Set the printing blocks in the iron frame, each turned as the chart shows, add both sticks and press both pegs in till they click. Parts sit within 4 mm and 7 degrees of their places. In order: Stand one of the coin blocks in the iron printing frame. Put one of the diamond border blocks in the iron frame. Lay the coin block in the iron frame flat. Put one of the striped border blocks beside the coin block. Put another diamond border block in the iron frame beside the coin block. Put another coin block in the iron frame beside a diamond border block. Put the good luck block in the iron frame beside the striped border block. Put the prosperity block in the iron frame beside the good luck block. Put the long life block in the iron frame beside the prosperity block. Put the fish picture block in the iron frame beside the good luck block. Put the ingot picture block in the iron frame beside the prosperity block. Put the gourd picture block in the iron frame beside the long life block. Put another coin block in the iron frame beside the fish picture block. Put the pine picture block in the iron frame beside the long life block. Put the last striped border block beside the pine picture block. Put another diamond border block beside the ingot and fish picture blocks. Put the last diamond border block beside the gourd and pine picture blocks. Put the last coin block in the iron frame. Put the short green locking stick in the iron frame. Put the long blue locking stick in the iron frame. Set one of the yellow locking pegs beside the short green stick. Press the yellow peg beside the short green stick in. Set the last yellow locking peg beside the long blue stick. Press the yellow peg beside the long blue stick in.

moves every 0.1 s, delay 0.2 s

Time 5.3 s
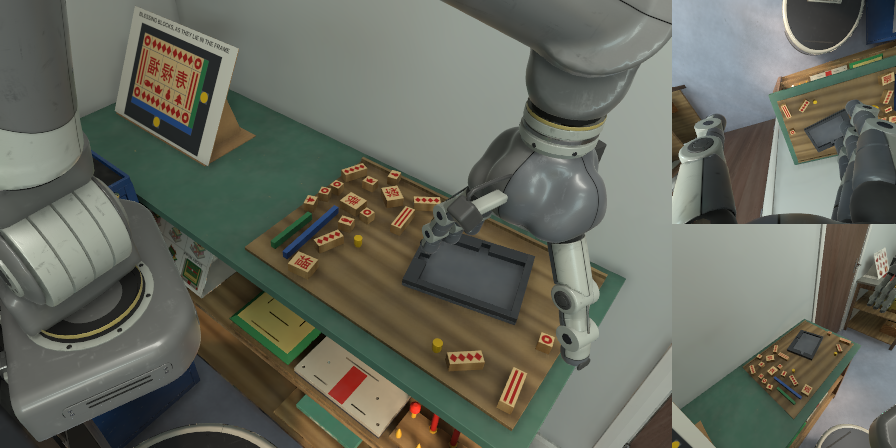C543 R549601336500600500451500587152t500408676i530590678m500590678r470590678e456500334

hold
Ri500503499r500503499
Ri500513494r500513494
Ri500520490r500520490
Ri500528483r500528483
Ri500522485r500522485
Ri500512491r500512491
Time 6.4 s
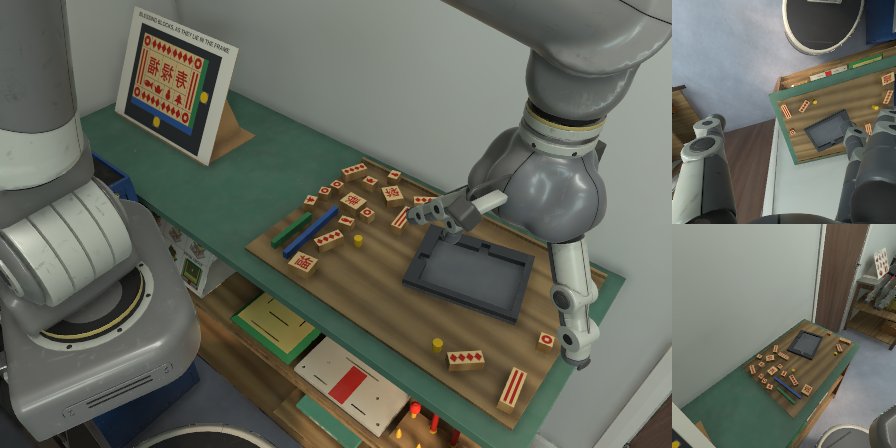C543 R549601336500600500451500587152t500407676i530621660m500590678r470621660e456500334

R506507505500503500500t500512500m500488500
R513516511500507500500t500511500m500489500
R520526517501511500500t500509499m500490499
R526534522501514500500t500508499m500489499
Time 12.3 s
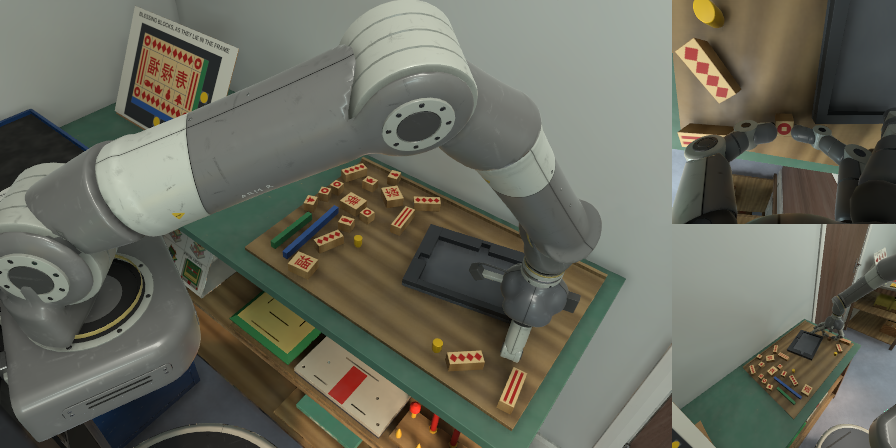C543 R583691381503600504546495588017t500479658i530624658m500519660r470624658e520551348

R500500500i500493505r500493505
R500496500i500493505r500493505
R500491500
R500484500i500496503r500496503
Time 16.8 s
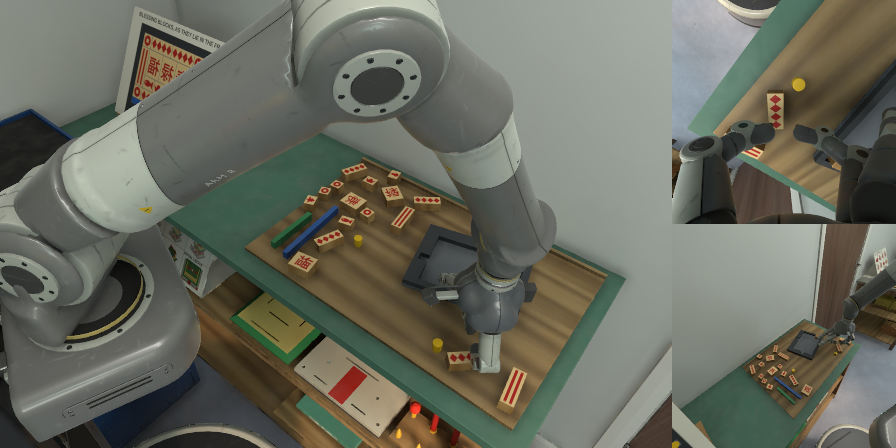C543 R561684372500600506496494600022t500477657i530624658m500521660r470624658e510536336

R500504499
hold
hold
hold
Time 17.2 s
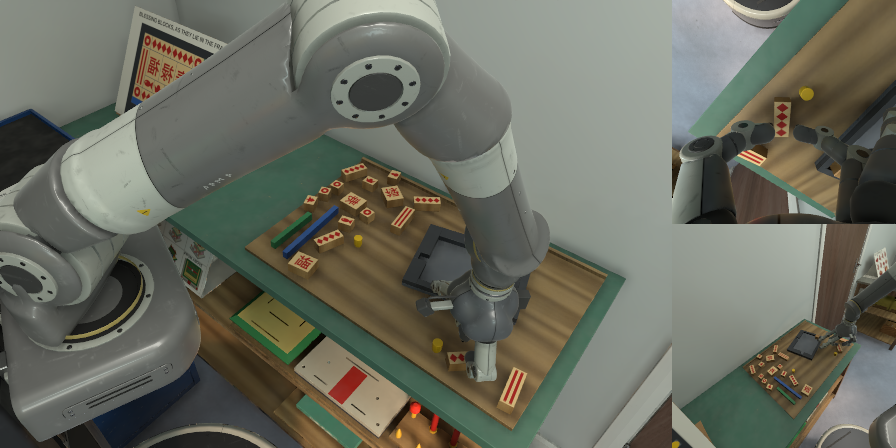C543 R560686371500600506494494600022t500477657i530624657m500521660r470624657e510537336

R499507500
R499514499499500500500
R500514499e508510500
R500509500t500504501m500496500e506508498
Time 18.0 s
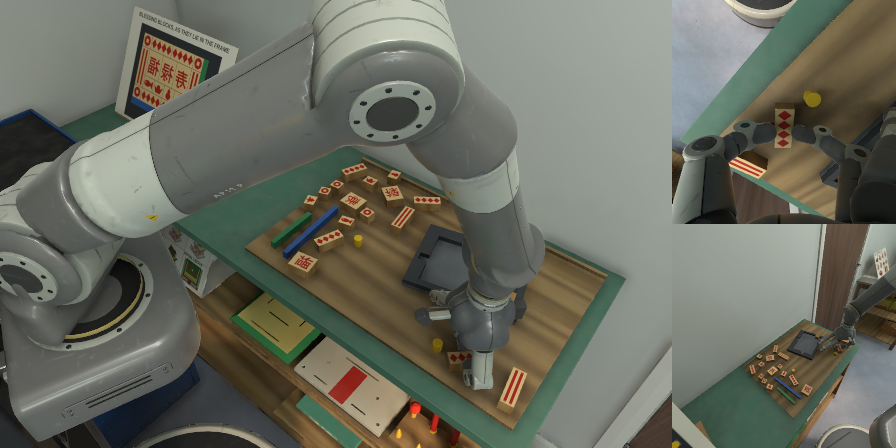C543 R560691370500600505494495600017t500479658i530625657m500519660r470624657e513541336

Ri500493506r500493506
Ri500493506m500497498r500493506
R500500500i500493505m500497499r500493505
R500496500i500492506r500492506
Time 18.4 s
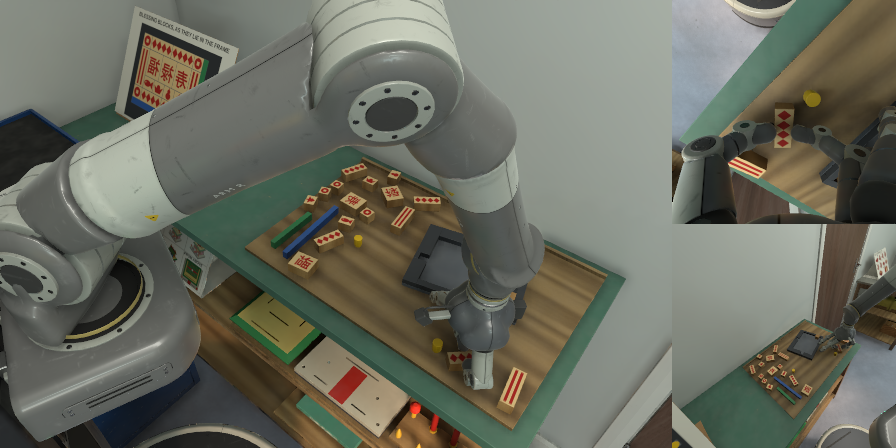C543 R560691371500600505494495600017t500478658i530619662m500518660r470619662e513541336

R500491500i500492505r500492505
R500485500t500502499i500494504r500494504
R500480501t500503499i500496503
R503480508500503501500
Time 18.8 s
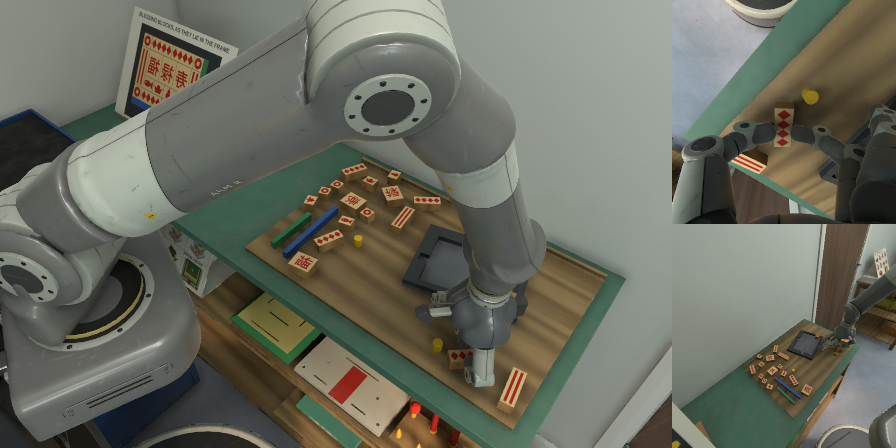C543 R560688371500600505494495600016t500478658i530610668m500518660r470610668e512538336

R507483517500508501500m500497499r500499501
R514489530500514500500
R518494542500518500500
R520499547500520500500
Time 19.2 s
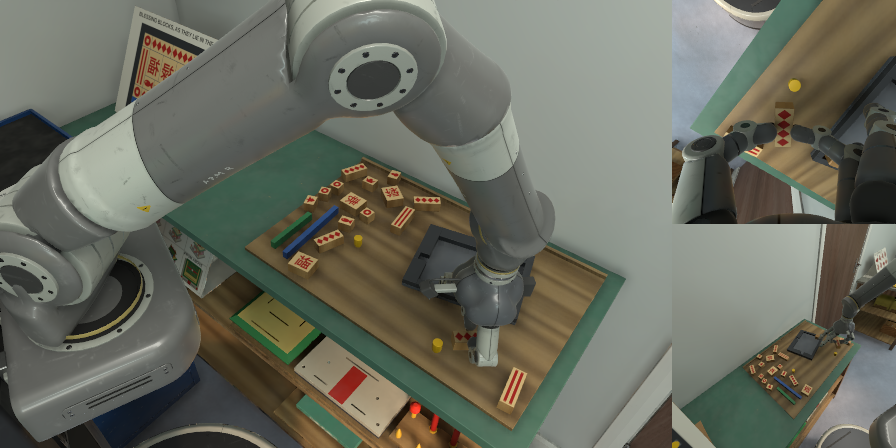C543 R563680378500600505507495600016t500479658i530608669m500518660r470609669e510535340

R520501546500520500500
R517502538500517500500
R513502530500514499500
R508502520500509499500
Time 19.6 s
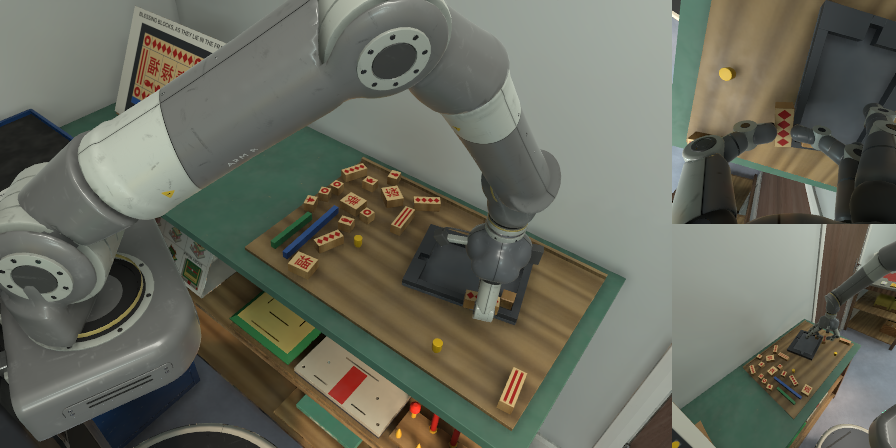C543 R572680398501600504535496593016t500479658i530608669m500518660r470608669e513541355

R505502512501505499500
R503503504
R501503501500500500500
hold
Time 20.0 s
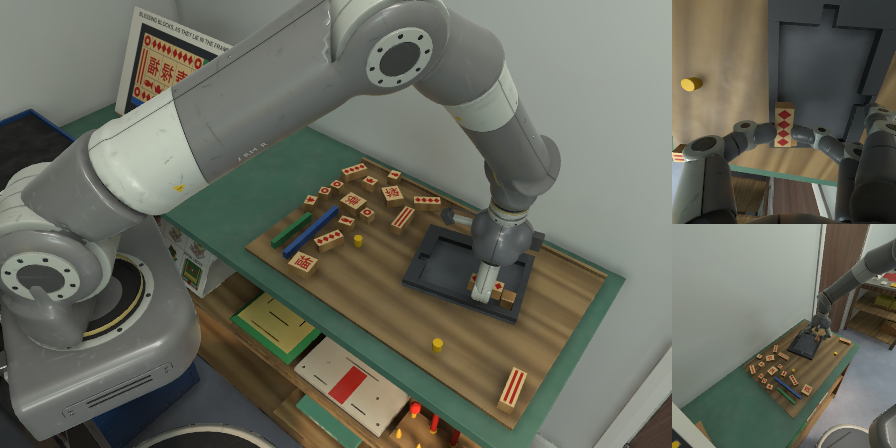C543 R574682404502600505545495589016t500479658i530608669m500518660r470608669e514544360

hold
hold
R496500502
R491501505
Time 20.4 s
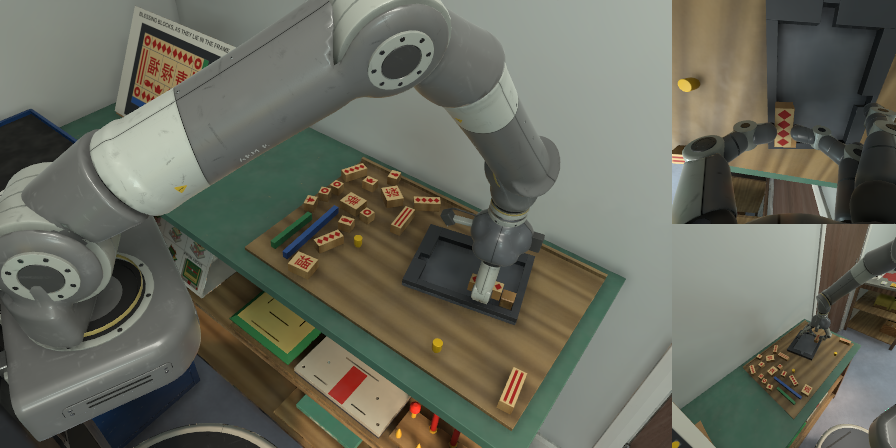C543 R574682404502600504544495590016t500479658i530608669m500518660r470608669e514544360

R484502510
R478503513
R477503514
R480502512
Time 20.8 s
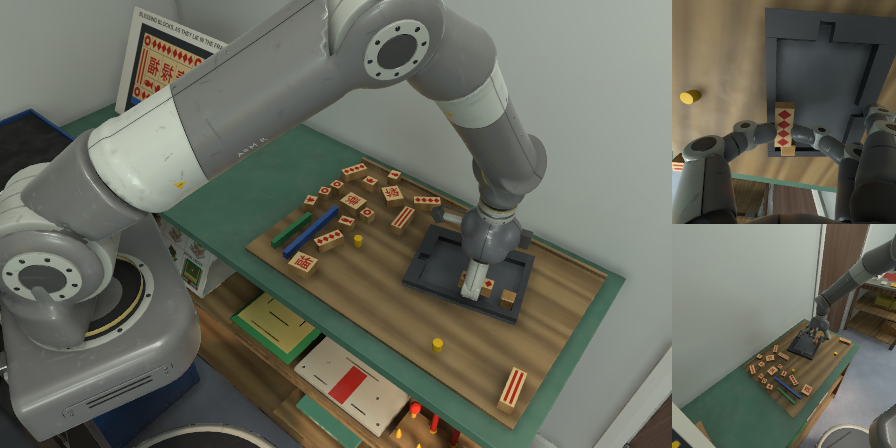C543 R567683408502600504544495590016t500479658i530608669m500518660r470608669e513542363

R486501508500499500500
R491501504
R496505502
R499510501
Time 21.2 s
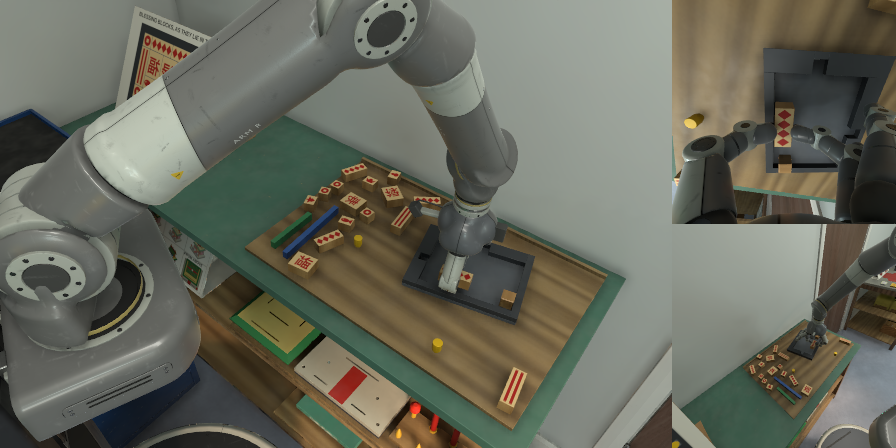C543 R561684412502600504544495590016t500479658i530608669m500518660r470608669e510540366

R500512500
R500510499
R499506499
R499503498t500502499m500497499
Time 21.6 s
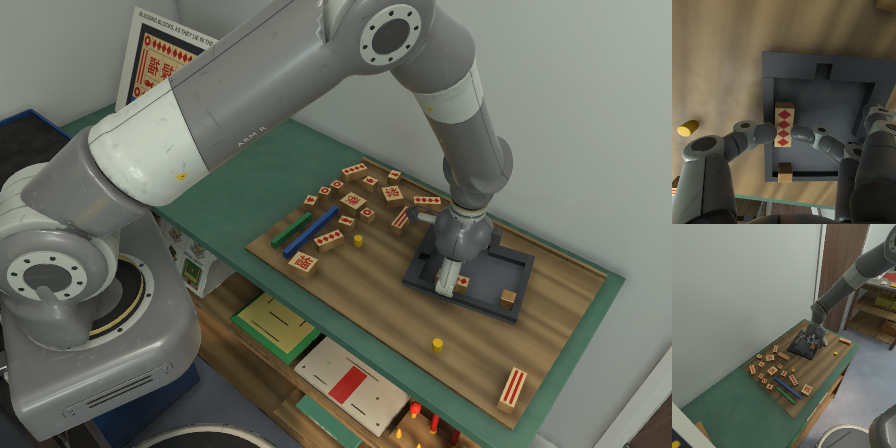C543 R560688412502600504544495590016t500479658i530608669m500518660r470608669e512543367

Rt500501500m500499500
R499499499t500499500m500501500
Rt500497500m500502500
Rm500503500
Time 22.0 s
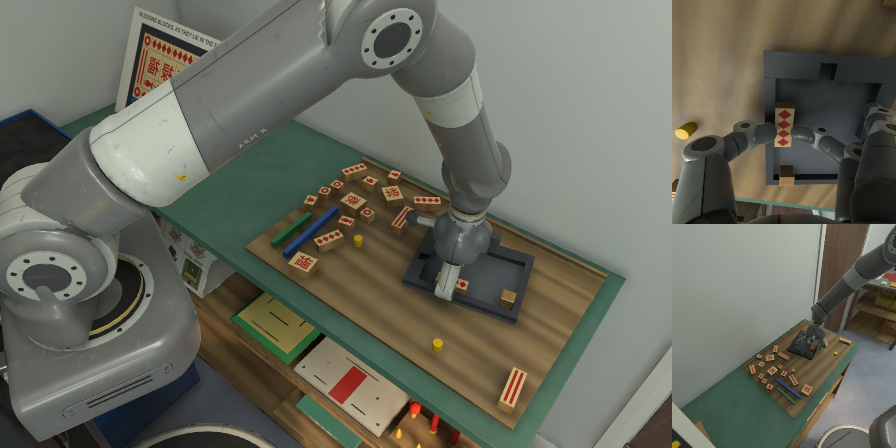C543 R560689411502600504544495590016t500479658i530608669m500519660r470608669e512543367

R500500500i500504498r500504498
Ri500510493r500510493
R500499500i500512491r500512491
R500492500i500506495r500510492
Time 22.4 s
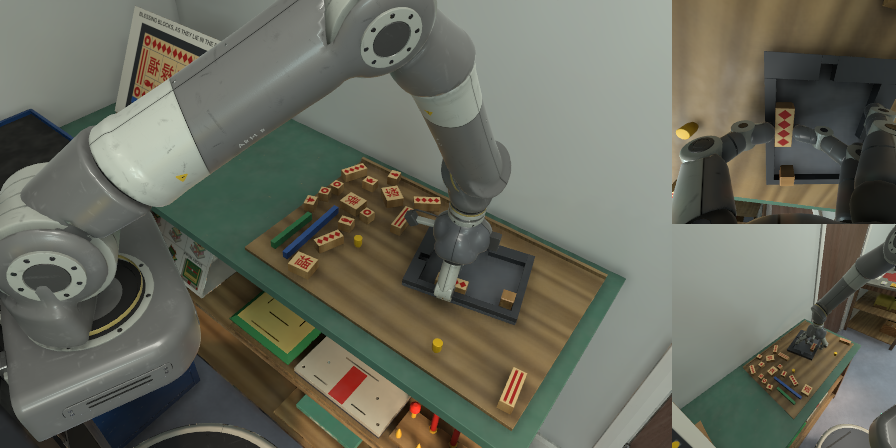C543 R560689411502600504544495590022t500476658i530614666m500521661r470612667e512543367

R500486500500501500500t500499500i500505496m500501499r500507494
R503488499500506498500i500505496r500505496
R506493498498512497500m500501500
R510495497496520495500i500505496
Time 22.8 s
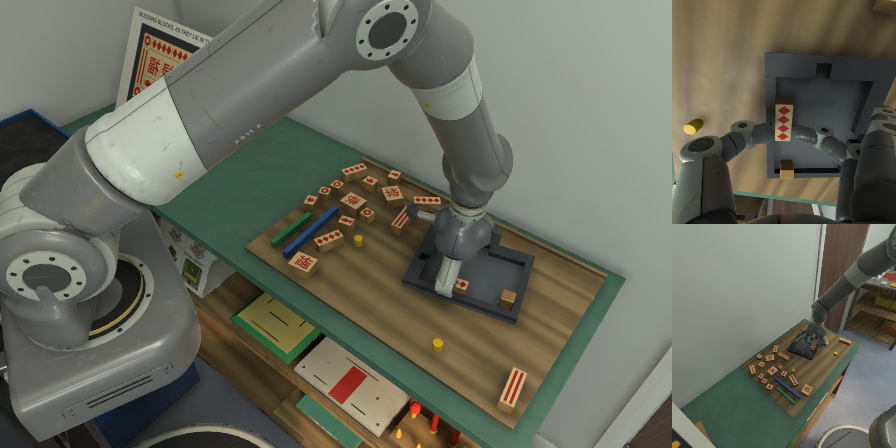C543 R561685411504600504547494588023t500476658i530619662m500522660r470623658e510540367

R515493495494528492500i500504496
R517493494492532492500
R519494495491534493500i500504497
R520497495490534494500i500503497
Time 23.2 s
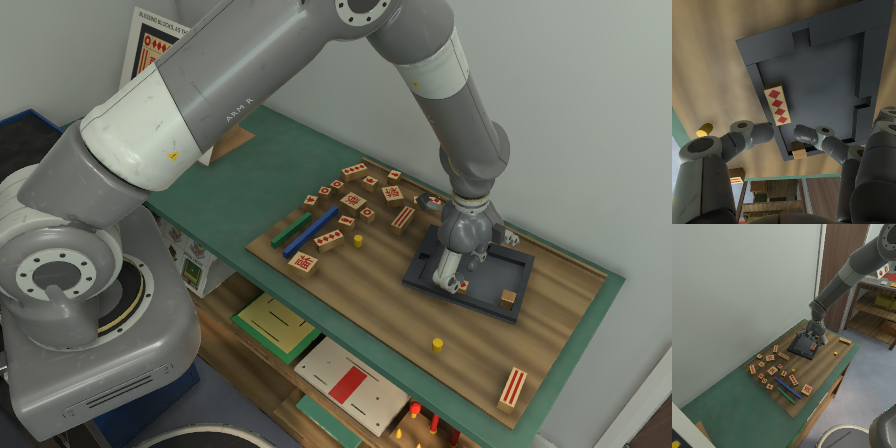C543 R567682409512599493577495563024t500476658i530621660m500522660r470625657e504538380

R520498495488534495500i500503497
R519499495488534496500
R520501495488534497500
R519502494488531499500
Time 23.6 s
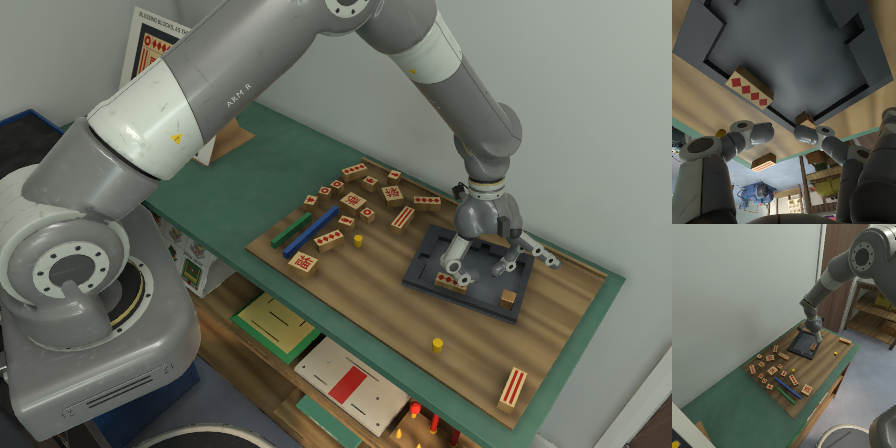C543 R575681406510595471599495516024t500476658i530624657m500522660r470625657e502548395

R517503494490527501500
R515504495492524501500
R513504496493521502500
R510504497494516502500
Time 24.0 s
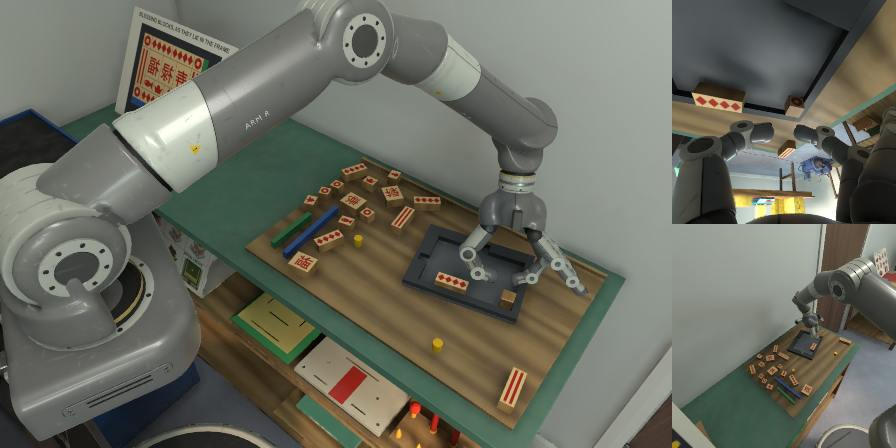C543 R583681403493590456596494473024t500476658i530624657m500522660r470625657e509570401

R507504497496510501500
R503504498498505501500
R501504498
R500503499
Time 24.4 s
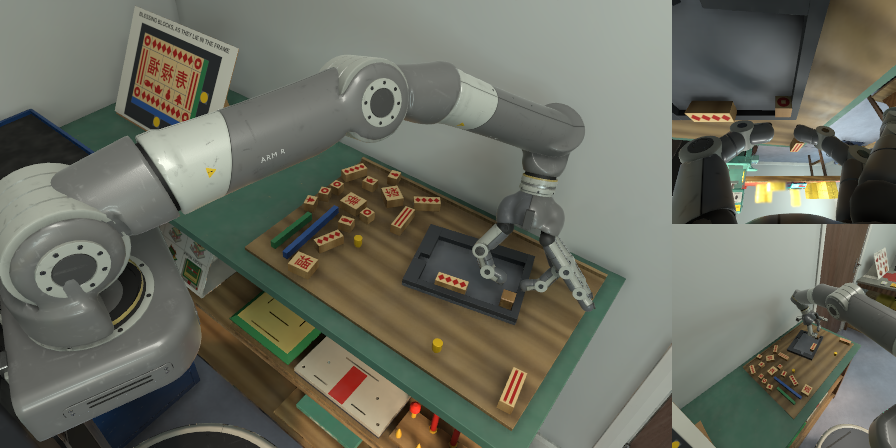C543 R586683402483587453590493457024t500476658i530624657m500522660r470625657e513586398

R500501500500500500500
hold
hold
R500504501
R500508501
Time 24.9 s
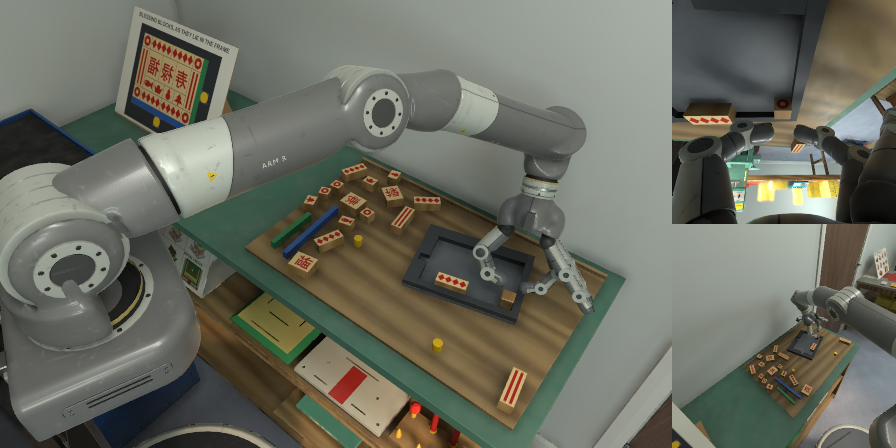C543 R586684402483586453590494456024t500476658i530624657m500522660r470625657e513587398

R500510501
R500510500
R500509500
R500507500
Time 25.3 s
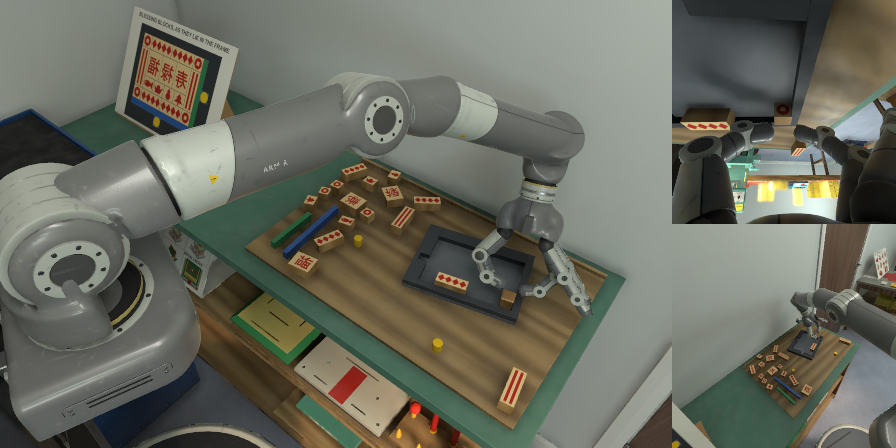C543 R586687403483586452590494456024t500476658i530624657m500522660r470625657e514591398

hold
hold
Rt500504500m500496500
Rt500505500m500495500
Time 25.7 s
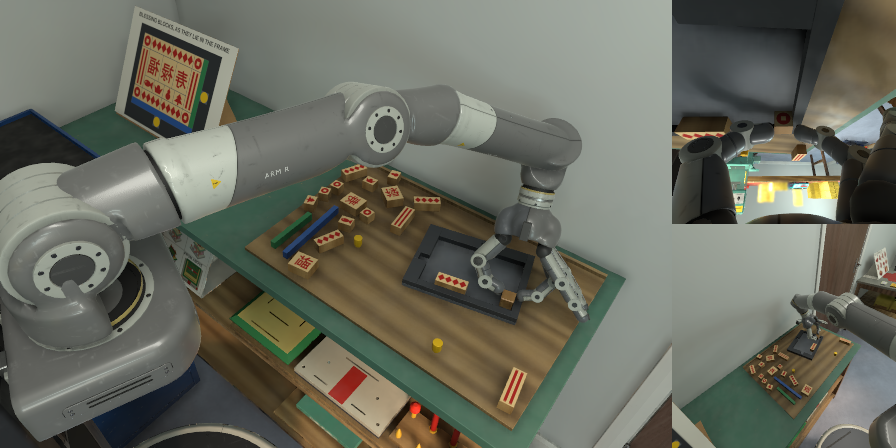C543 R586689403483586453590494456024t500476658i530624657m500522660r470625657e514593398

Rm500495500
Rt500499500m500498500
Rt500500499i500498502m500497498r500498501
R500501500i500493506r500495504
